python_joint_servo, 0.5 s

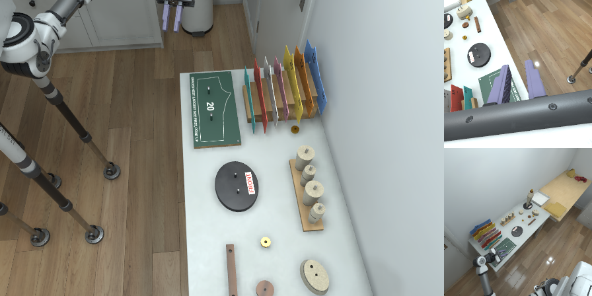R joints -70 92 68 93 30 94 67, 663 38 320, -22 -82 -53, -97 26 0, 22. Torso joints 614. Base. Camera 726 -805 1010, 6 52 -85, 100 -10 1
arm.servo_j([-1.221, 1.608, 1.181, 1.627, 0.518, 1.641, 1.162])
arm.gripper.move(0.022)
torso.move(0.614)
base.move(0.000, 0.000, 0.000)

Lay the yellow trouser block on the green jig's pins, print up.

arm.servo_j([-1.220, 1.607, 1.182, 1.624, 0.520, 1.641, 1.164])
base.move(0.033, 0.010, 0.000)
